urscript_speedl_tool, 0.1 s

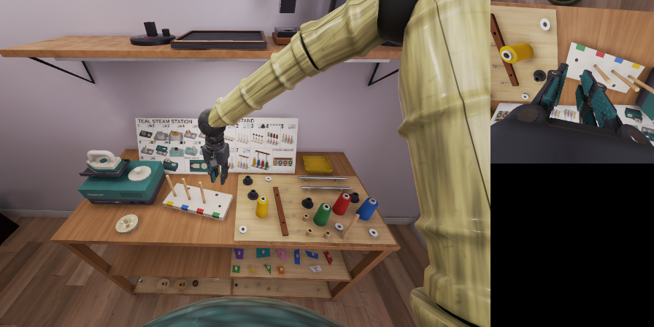R -100 516 515, 0 100 0, -96 0 26, 26. Base. Camera 743, 0 66 75, 100 0 0

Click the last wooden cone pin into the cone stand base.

speedl(in_tool([-0.002, -0.243, 0.005, 0.00, 0.00, 0.00]), a=5)
rq_move(196)
set_base([0.000, 0.000, 0.00])
